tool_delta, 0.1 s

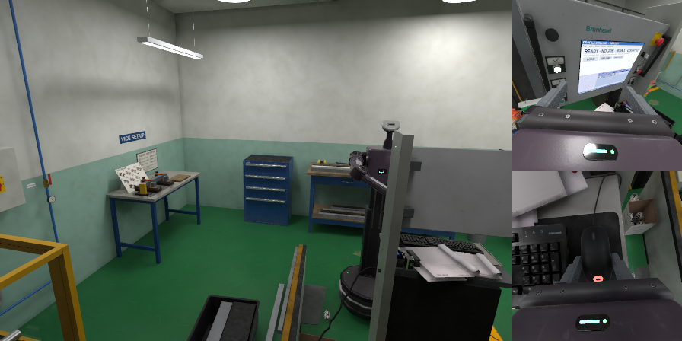R 927 910 1742, -13 87 -48, -96 0 27, 56. L 1362 411 1563, -70 11 -70, -71 0 71, 110. Base. Camera 1052, 0 25 97, 100 0 0

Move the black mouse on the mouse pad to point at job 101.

R500500500500500500490 L500500500 B500500500
